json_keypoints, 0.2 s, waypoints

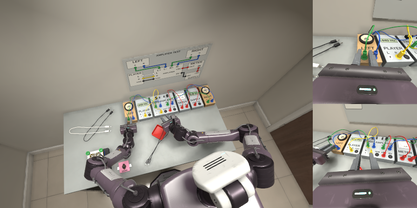R 523 -6 969, 81 22 -55, 26 -97 0, 27. L 614 233 870, 93 -11 -35, -12 -99 0, 20. Base. Camera 96 163 2067, 44 -12 -89, -25 -97 0
{"right": {"points": [426.0, -32.4, 1035.0, 517.0, 16.0, 969.3, 529.1, -29.0, 969.3]}, "left": {"points": [502.1, 246.9, 912.3, 611.1, 213.3, 869.8, 616.0, 253.4, 869.8]}, "base": [0.0, 0.0, 0.000]}

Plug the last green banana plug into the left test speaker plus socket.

{"right": {"points": [426.0, -32.6, 1034.7, 517.0, 15.7, 969.0, 529.0, -29.2, 969.0]}, "left": {"points": [501.3, 246.8, 912.3, 609.5, 210.1, 868.9, 615.2, 256.5, 868.8]}, "base": [-0.1, 0.0, 0.000]}
